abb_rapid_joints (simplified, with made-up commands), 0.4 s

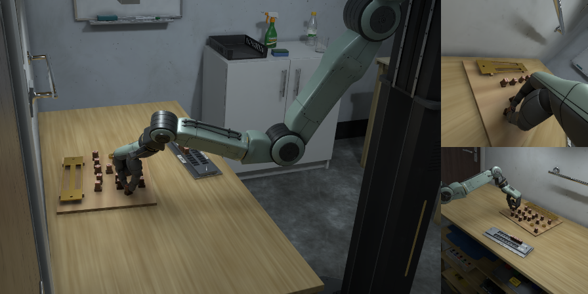R joints 5 24 84 -32 -82 50, 702 -148 45, 3 -5 -100, 54 -84 6, 2, tips 19 40 148, 21 70 150, 8 52 87, -13 49 77. Torso joints 623. Base. Camera 795 1110 774, -26 -86 -43, -96 26 4
MoveAbsJ [4.7,23.5,84.1,-31.6,-81.7,50.0], v10, fine, tool0;
g_MoveTo 1.6;
Set_thumb [19.4,40.5,148.0];
Set_index [21.5,70.1,149.8];
Set_middle [8.0,52.3,86.5];
Set_ring [-13.2,48.5,76.7];
Set_torso [623.1];
Set_base [0.0,0.0,0.0];

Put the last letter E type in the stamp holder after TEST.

MoveAbsJ [7.8,21.9,92.4,-22.3,-80.0,32.0], v100, fine, tool0;
g_MoveTo 0.0;
Set_thumb [20.4,47.5,146.9];
Set_index [22.3,63.9,147.7];
Set_middle [8.2,52.3,80.4];
Set_ring [-13.2,49.0,71.7];
